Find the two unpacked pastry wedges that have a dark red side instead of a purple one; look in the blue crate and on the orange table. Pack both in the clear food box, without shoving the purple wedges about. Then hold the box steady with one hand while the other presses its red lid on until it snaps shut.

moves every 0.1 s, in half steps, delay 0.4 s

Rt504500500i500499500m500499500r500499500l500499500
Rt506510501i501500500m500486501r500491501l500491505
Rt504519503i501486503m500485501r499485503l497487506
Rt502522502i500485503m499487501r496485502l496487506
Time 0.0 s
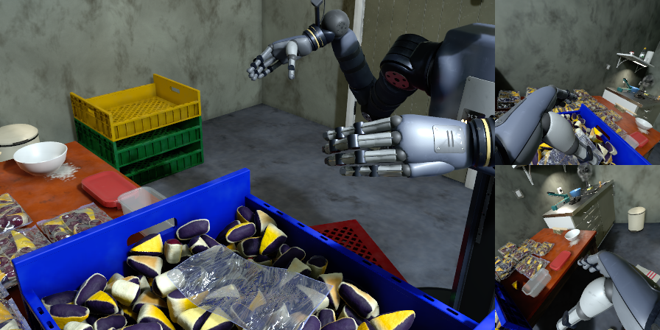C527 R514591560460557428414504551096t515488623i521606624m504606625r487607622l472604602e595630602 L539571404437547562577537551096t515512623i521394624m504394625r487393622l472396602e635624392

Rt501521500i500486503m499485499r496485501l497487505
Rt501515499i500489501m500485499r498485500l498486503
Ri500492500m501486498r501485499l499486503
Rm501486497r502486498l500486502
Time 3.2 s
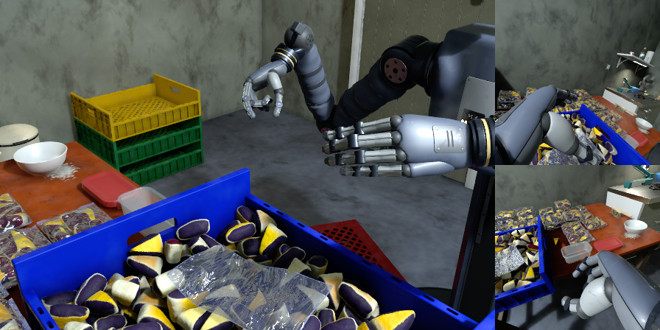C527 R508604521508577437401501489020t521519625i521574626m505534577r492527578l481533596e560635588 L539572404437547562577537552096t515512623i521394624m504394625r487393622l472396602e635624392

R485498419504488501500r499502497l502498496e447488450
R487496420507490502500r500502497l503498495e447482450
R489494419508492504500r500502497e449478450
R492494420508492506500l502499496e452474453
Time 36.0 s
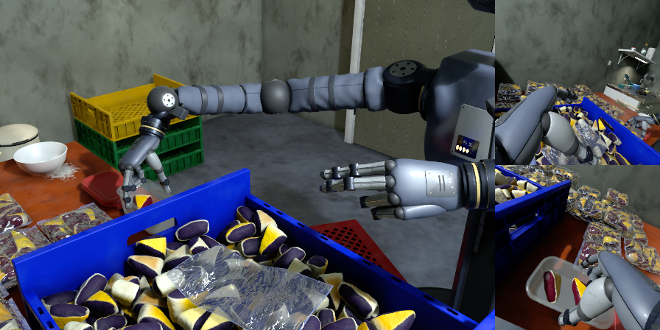C527 R442640492520595476425499434059t515496625i515596625m506544565r490541558l478541552e516607562 L539587404437547562577537551096t515512623i524395624m506394625r490460566l479461560e635639392

R510400492r499501499 L448518545511498494500
R522408484e497456484 L432524559513496494500e465498521
R543436466 L423528564514496493500e467492515
R565464450 L423530566517496494500e470480506
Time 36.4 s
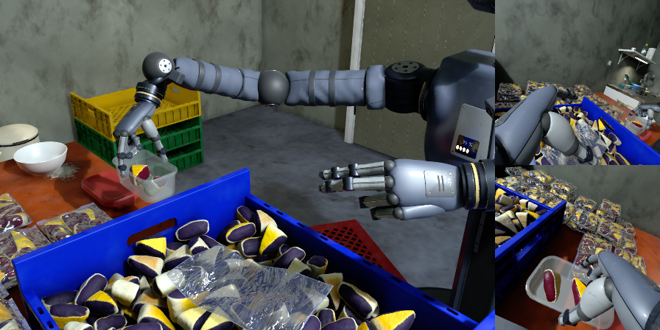C527 R442619492521595477424500434060t515496625i515596625m506544563r490542556l478542551e514600558 L538587405437546562577536552096t515512623i524395624m506394625r490460566l479461560e635639392

R579488441 L421530567519496494500e470472500
R580500439 L421532567518496492500e466466501
R580504439 L423536566516496492500e464466506
R579506439 L427542565517496494500e465468510
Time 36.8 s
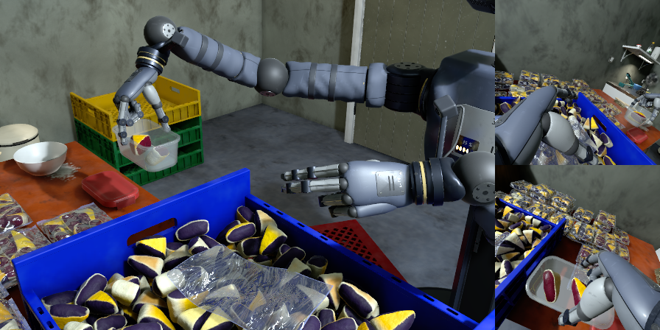C527 R447601488520595477424500434060t515496625i515596625m506545563r490543556l478542551e513592555 L524592416438543565578528556096t515512623i524395624m506394625r490460566l479461560e627639396

R565516450 L435556562517494494500e465486522
R549528464 L442564560518494492500
R525534481 L446564559516496492500
R508528493 L450556557513498494500
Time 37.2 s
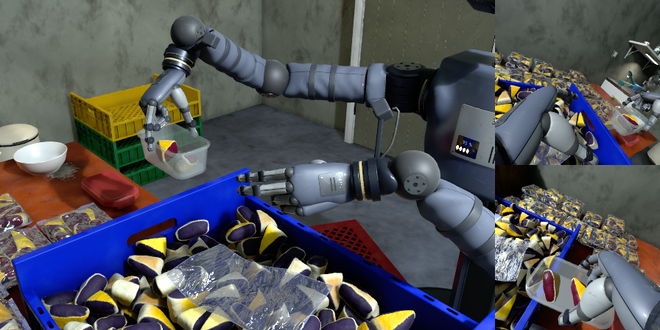C527 R464600476520595477424500435060t515496625i515596625m506545563r489543556l478542551e514594558 L508599431438538569578516561096t515512623i524395624m506394625r490460566l479461560e620632397

R502516499 L459538548508498497500e469504540
L466518541e474486524
L472502535e474472511
L474500530e475470508
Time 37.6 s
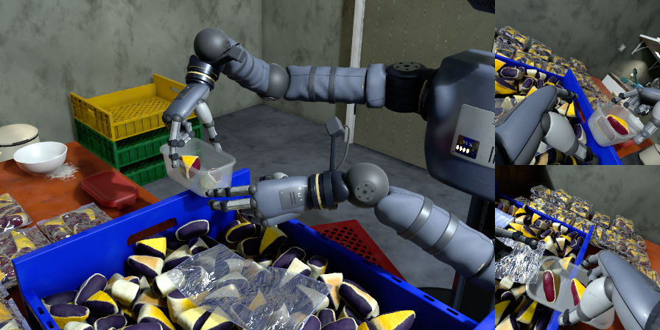C527 R474605467520595477424500435060t515496625i515596625m506545563r489543556l478542551e514597559 L494611444438532572576504564096t515512623i524395624m506394625r490460566l479461560e613633405

R501500502500502500500 L483498518e485480505
L494498506
hold
hold
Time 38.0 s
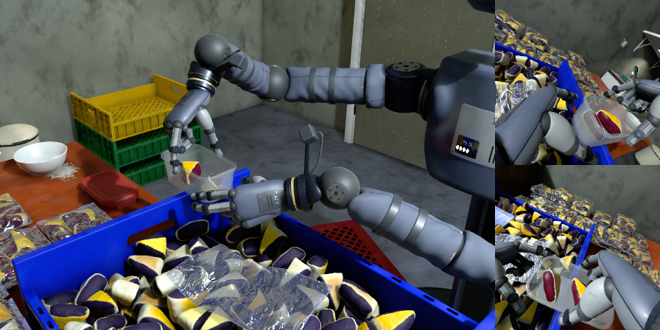C527 R474607467520595477425500434060t515496625i515596625m506545563r489543556l478542551e514598559 L486616453438531572576500565096t515512623i524395624m506394625r490460566l479461560e607630411

hold
hold
R500498500 L494500508t500493501i500510501m500507500
L489500517t500488501i500515501m500512500e488488508
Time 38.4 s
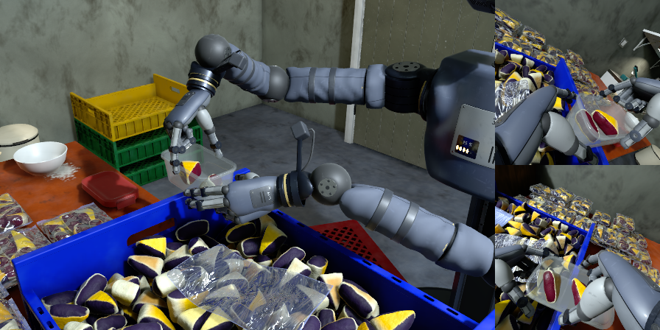C527 R474607467520595476424500435060t515496625i515596625m506545563r489543556l478542551e514598560 L484616456438531572576501565096t515512623i524395624m506394625r490460566l479461560e605628412

L490498514t500488501i500514500m500512500
L495498504t500487500i500511500m500512500
L500500500t500488500i500505500m500512500
Lt500497500i500502500m501500500
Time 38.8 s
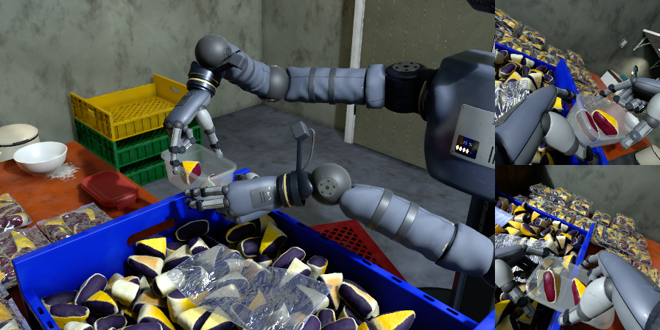C527 R474607467520595477424500435060t515496625i515596625m506545563r489543556l478542551e514598560 L484616456438531572576500565096t515511623i524397625m506395625r490460566l479461560e604628412

Lt500493501i499505500m500499500r500500498l500499498
Lt500487501i499508501m500502500r500500497l500500497
Lt501485501i499509501m500505500l501500497
Lt501484500i499511500m500506499r500500497l501500497
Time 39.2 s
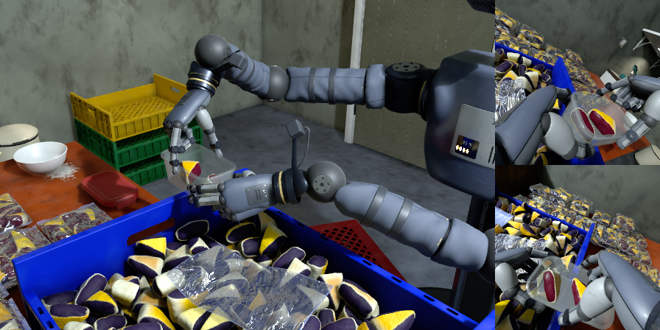C527 R474607467520595476424500435060t515496625i515596625m506545563r489543556l478542551e514598560 L482616458438531572576501565073t515498624i524410625m506411625r490460566l479461560e603626413

Lr500500497
Ll500500498
Lm500504500r500500497l500500498
hold
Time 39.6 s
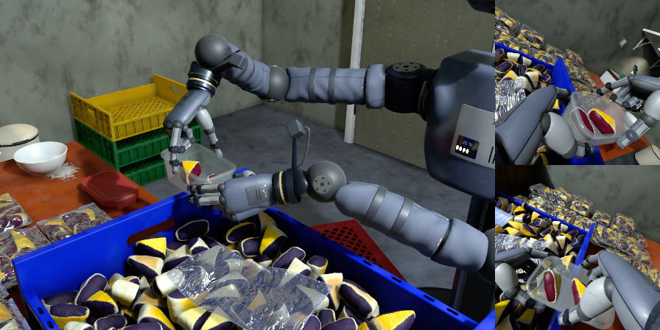C527 R474607467520595476424500435060t516496625i515596625m506545563r489543556l478542551e514598560 L482616458438531572576500565072t515497625i524410626m506411626r490460564l479461557e603626413

Rt501511502i500488502 Lr500499497l500499498
Rt500504501i500496501
Rt500499500i500501500
Rt500498500i500502500 Lr500499498l500499498
Rt500497500i500503500
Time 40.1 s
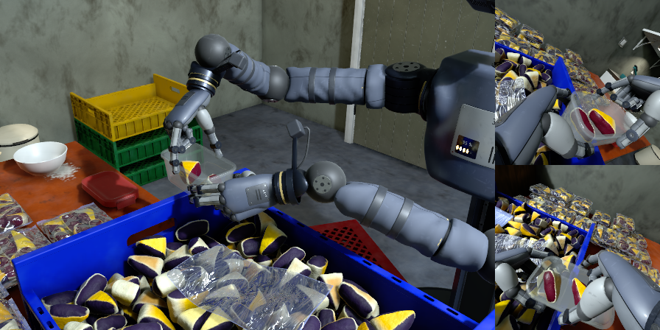C527 R474607467520595476424500435060t515496625i515596625m506545563r489543556l478542551e514598560 L482616458438531572576500565071t515497624i524411625m506411625r490460560l479461554e603626413

Rt500497499i500503500
Rt500496499i500506499m500499505r500500503l501498503 Lr500499499l500499499
Rt500496499m500498507r500499503l501497504
Rm500499509r500498507l500499504
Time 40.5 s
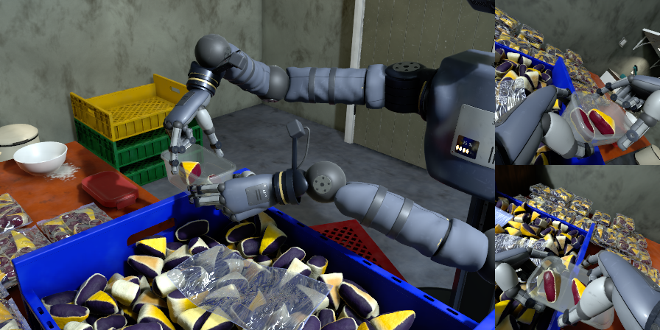C527 R474607467520595476424500435064t515493625i515599625m506545563r489543556l478542551e514598560 L482616458438531572576500565071t514497624i524411625m506411625r490459557l478459552e603626413

Rm500500506r500499503l500499502
Rm500501504r500500502l500500502
Rr500500502
R500498500l501500502
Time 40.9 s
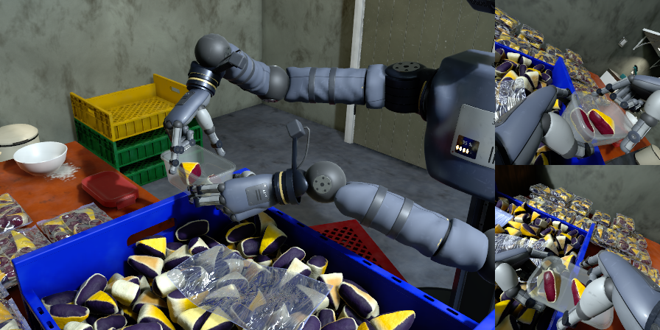C527 R474607467520595476424500435070t515489623i515604624m506543568r490542559l478540554e514598560 L482616458438531572576500565071t514497624i523411625m506411625r490458556l478458551e603626413

R500484500m500500501
R499466503r500500502l501500502
R484454516503500503500r500500502
R467452533506500506500l500500502
R443470551510500509500r500500502
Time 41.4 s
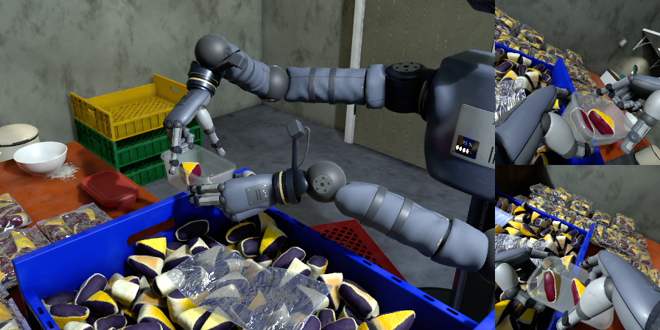C527 R474607467520595477424500435070t515488623i515604624m506544573r490541563l478540556e514598559 L482616458438531572576500565071t514497624i523411625m506411625r490458556l478458550e603626413

R430492566512498511500 Lt503484500r499499500
R423506573514500510500
R423510573515500512500
R427520570515500514500e503490509
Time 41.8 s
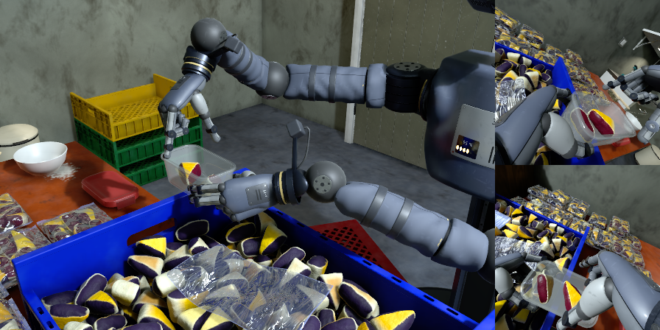C527 R471599471518596479424500435070t515488623i515604624m506544574r490541565l479540559e514594557 L482616458438531572576501565071t514497624i523411625m506411625r490458556l478458550e603626413

R428532567515500514500
R432544566515500514500
R436556560513500513500
R439566557513500513500
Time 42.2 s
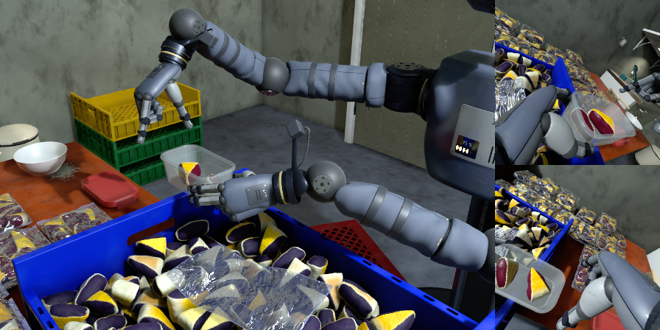C527 R455599486511599488424500435070t515488623i515604624m506544574r490541566l478540559e514592558 L482616458438531572576501565071t515497625i523411625m506411625r490457556l478458550e603626413

R443570555515500512500
R445572555515500514500
R443572551513500513500
R443572551513500513500
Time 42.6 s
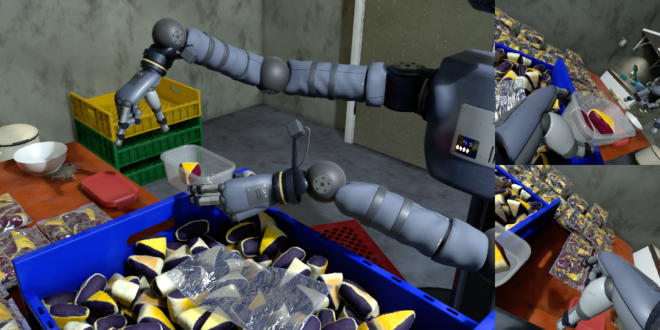C527 R440608500502600498425500434070t515488623i515604624m506544574r490541566l478540559e514593560 L482616458438531572576501565071t515497625i523411625m506411625r490457556l478458550e603626413

R447574550512500511500 Lt501485500i500511500
R450578547510500509500
R457578540506500506500
R468564530
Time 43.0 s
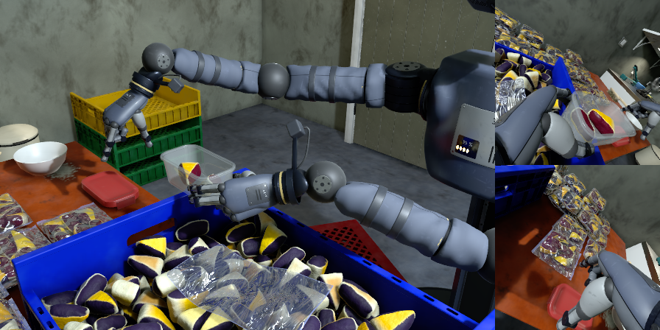C527 R427623512493599509425500434070t515488623i515604624m506544574r490541566l478540559e515597560 L482616458438531572576501565071t515497625i523411625m506411625r490457556l478458550e603626413

R479546520
R491522510
R497506503
hold
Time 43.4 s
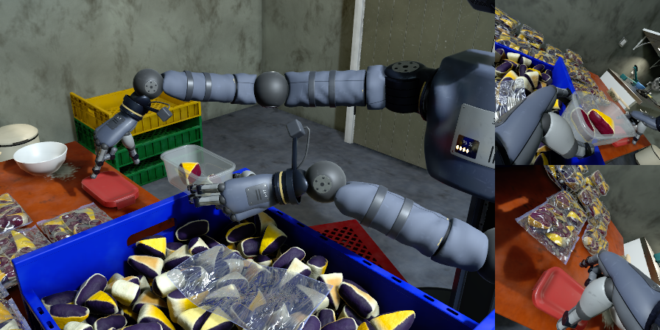C527 R416640523487598515425501434070t515488623i515604624m506544574r490541566l478540559e514601556 L482616458438531572576501565071t515497625i524411625m506411625r490457556l478458550e603626413

hold
hold
hold
hold
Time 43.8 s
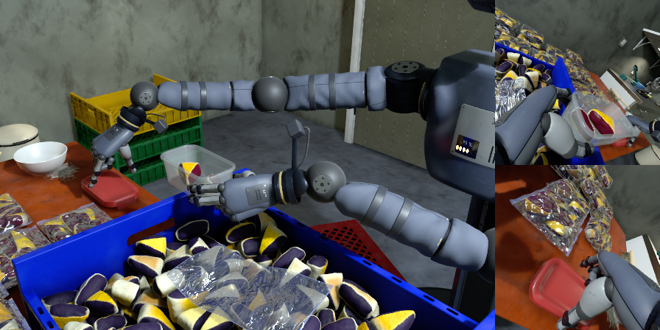C527 R413646525487598516425500434070t515488623i515604624m506544574r490541566l478540559e513603552 L482616458438531572576501565071t515497625i524411625m506411625r490457556l478458550e603626413

R500498500
hold
R501498497
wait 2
Ri501502500m500500501
Ri503502500m499501512
Ri506502500m499513534
